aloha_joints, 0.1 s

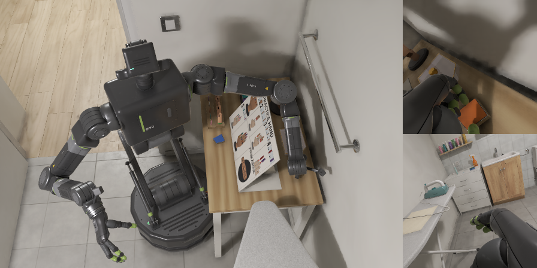R joints -1 47 14 137 -141 61 -93, 448 -283 294, 56 64 -52, 78 -62 8, 96, tips 15 -12 123, 21 106 124, 4 106 125, -13 107 122, -28 104 102. L joints 81 58 -116 77 76 -87 159, 385 516 5, 2 1 -100, 69 -73 0, 20, tips 17 -22 107, 17 -70 108, 6 -43 67, -10 -41 60, -21 -40 55. Torso joints 287. Base. Camera 963 -206 1525, -53 23 -82, 46 89 -5
[1.418, 1.011, -2.033, 1.343, 1.319, -1.518, 2.783, 0.21, 0.017, -0.022, 0.107, 0.017, -0.070, 0.108, 0.006, -0.043, 0.067, -0.010, -0.041, 0.060, -0.021, -0.040, 0.055, -0.014, 0.823, 0.249, 2.395, -2.466, 1.062, -1.625, 1.00, 0.015, -0.012, 0.123, 0.021, 0.106, 0.124, 0.004, 0.106, 0.125, -0.013, 0.107, 0.122, -0.028, 0.104, 0.102, 0.287, 0.000, 0.000, 0.000]

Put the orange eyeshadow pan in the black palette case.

[1.429, 1.012, -2.033, 1.350, 1.314, -1.534, 2.777, 0.05, 0.017, -0.029, 0.104, 0.018, -0.062, 0.105, 0.006, -0.043, 0.065, -0.010, -0.042, 0.059, -0.021, -0.041, 0.053, -0.014, 0.823, 0.249, 2.395, -2.466, 1.063, -1.625, 1.00, 0.015, -0.012, 0.123, 0.021, 0.106, 0.124, 0.004, 0.106, 0.125, -0.013, 0.107, 0.122, -0.028, 0.104, 0.102, 0.286, 0.000, 0.000, 0.000]
